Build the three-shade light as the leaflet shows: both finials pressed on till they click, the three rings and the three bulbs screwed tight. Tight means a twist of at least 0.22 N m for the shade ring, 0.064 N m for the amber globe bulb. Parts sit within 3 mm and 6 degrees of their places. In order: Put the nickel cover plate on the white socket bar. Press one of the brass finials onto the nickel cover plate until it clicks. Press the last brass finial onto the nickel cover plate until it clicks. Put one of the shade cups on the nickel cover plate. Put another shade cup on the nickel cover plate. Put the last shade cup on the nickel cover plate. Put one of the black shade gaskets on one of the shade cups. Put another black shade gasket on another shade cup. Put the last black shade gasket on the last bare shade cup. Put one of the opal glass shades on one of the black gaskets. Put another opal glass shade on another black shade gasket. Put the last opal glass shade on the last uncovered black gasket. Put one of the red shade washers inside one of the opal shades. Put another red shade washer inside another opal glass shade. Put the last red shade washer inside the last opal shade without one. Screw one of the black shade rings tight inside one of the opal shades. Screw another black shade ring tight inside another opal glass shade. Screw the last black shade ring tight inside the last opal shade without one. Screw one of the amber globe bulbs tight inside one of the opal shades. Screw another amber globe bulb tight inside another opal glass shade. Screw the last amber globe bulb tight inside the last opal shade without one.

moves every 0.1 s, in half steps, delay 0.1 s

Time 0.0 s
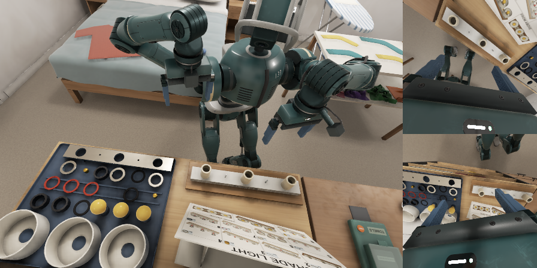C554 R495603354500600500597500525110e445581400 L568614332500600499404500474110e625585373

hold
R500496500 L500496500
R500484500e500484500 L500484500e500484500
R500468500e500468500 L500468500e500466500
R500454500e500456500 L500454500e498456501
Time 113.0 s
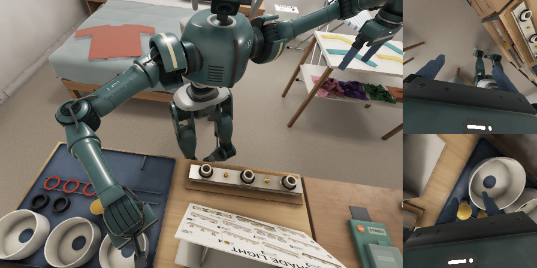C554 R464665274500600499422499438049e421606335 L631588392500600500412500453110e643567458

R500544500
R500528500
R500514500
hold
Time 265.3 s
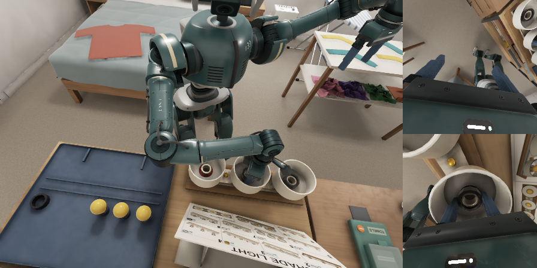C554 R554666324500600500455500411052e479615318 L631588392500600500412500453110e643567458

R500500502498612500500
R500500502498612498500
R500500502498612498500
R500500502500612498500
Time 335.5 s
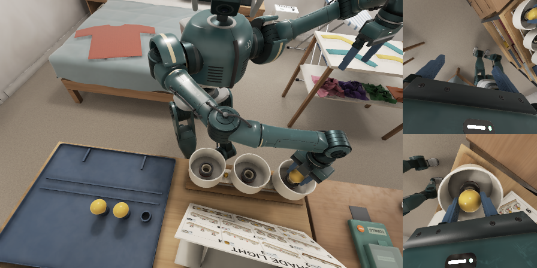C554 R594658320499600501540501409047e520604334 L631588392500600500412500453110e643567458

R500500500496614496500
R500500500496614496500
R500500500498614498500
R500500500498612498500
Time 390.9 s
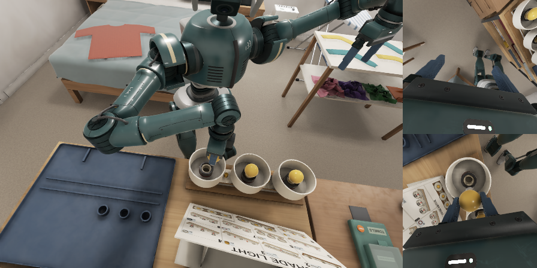C554 R518639328500600500523500597047e446602321 L631588392500600500412500453110e643567458

R488526503
R482538505
R482544503
R488542503
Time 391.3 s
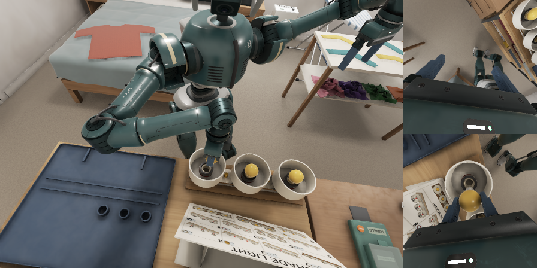C554 R516644329500600500523500597047e443604322 L631588392500600500412500453110e643567458

R496536500
R500530500
R500526500
R500524500
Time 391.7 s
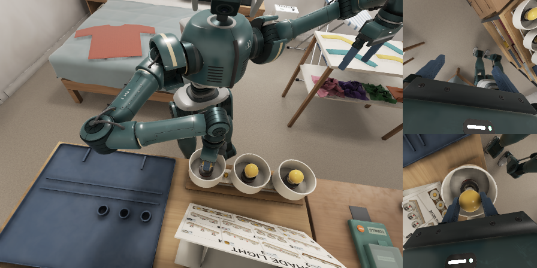C554 R514652329500600500523500597047e441608323 L631588392500600500412500453110e643567458

R500520500
hold
R502508502
hold
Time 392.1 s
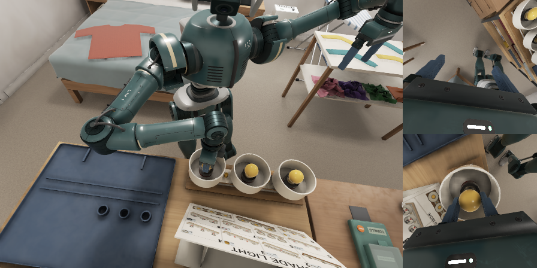C554 R514655329500600499524501597047e440609324 L631587392500600500412500453110e643567458

hold
R502508502500546500500
R502508502500592498500e498496500
R502506502500612498500e500498500
R502506502502614498500
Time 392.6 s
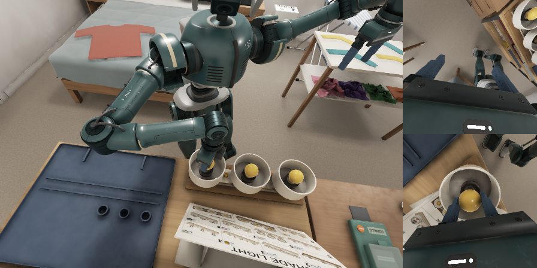C554 R514655329500600499553501585047e440609324 L631588392500600500412500453110e643567458

R502506500502614498500
R502506500500614498500
R502506500500614498500
R502506500500614498500
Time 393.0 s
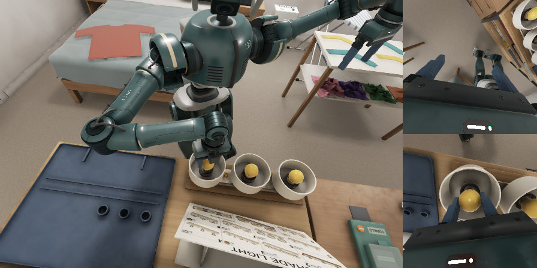C554 R514655329500600499598500517047e440609324 L631588392500600500412500453110e643567458

R502506500500614498500
R502504500498614498500e500500500
R502504498498616498500
R502504498498616498500
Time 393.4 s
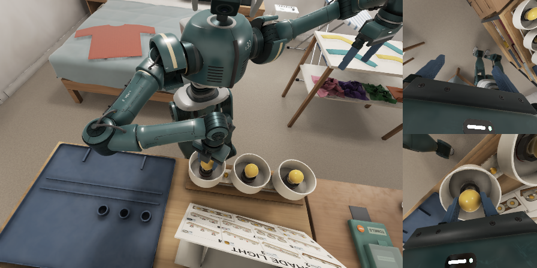C554 R514655329500600500579500439047e440610324 L631588392500600500412500453110e643567458

R502504498498614498500
R502504498498614498500
R502504498498614498500
R502502498498616498500e498498500
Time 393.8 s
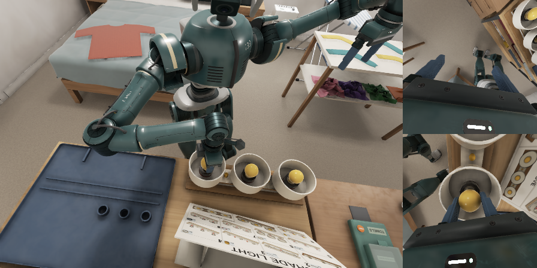C554 R514655329500600500507500400047e441611324 L631587392500600500412500453110e643567458

R502502498498616498500
R500502498498614500500
R500502498498614500500
R500502498498614500500
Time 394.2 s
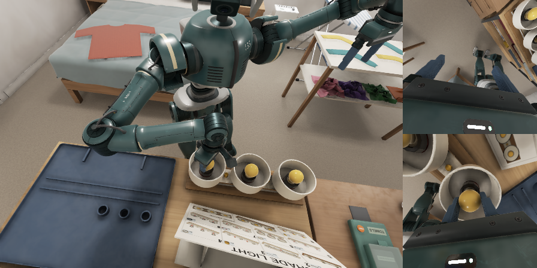C554 R514655328500600500431500428047e440611324 L631587392500600500412500453110e643567458

R500502498498614500500
R500502498498614500500
R500500498498614500500
R500500500498614500500
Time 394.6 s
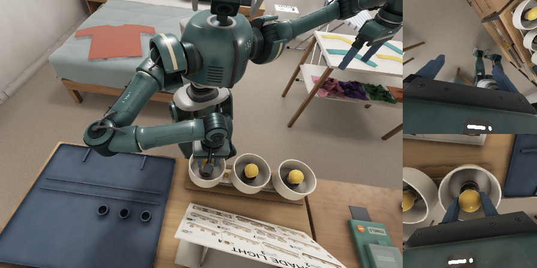C554 R514656328500600500400500504047e440613324 L631587392500600500412500453110e643567458

R500500500498614500500e504500500
R500500500500606500500
R500500500500566498500
R500500500500524498500
